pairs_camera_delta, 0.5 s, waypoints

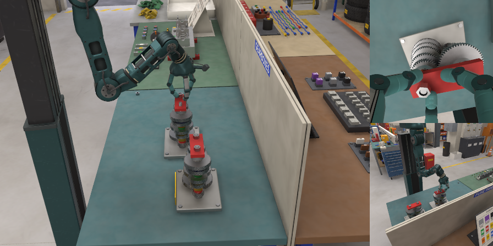R -6 -112 1575, 3 86 50, -69 38 -61, 32, tips 0 -23 152, 21 12 152, -22 13 153. Base. Camera 914, -4 -87 -50

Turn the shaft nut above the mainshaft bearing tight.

position x=+3 y=-4 z=+6 rotation rx=+0.1 ry=+0.2 rz=-0.1 grip=-1 thumb thumb_x=+0 thumb_y=-1 thumb_z=+0 index index_x=-1 index_y=+0 index_z=+0 middle middle_x=+2 middle_y=-1 middle_z=+0 | base forward=+0 left=+0 turn_left=+0.0
